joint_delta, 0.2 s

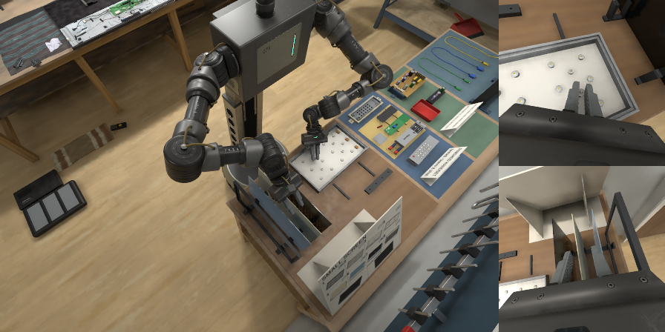R joints 104 49 -112 123 -60 -38 -23, 578 -304 255, 67 1 -75, 1 -100 0, 36. L joints 64 15 -106 116 -44 -70 -49, 439 -5 65, 59 -33 -74, -50 -87 -1, 11. Torso joints 855. Base. Camera 689 -577 1121, -36 26 -90, 64 77 -3

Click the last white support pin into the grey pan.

R500500500499500500499500 L514498456494573507466489 B500500500
